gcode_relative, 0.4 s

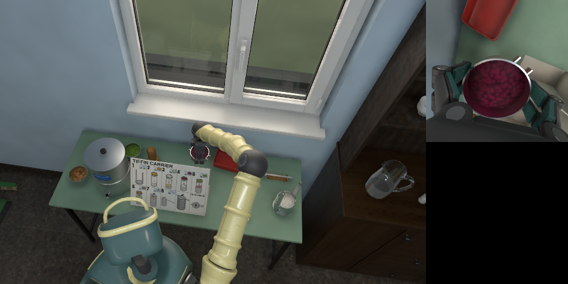R 763 157 184, 2 0 -100, -92 -38 -2, 102. Base. Camera -123 -291 1735, 53 22 -82, 44 -90 4

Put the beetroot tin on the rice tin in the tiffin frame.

G91 G1 X-2.8 Y-98.8 Z50.7 A0.0 B-0.1 C9.2 S92.4
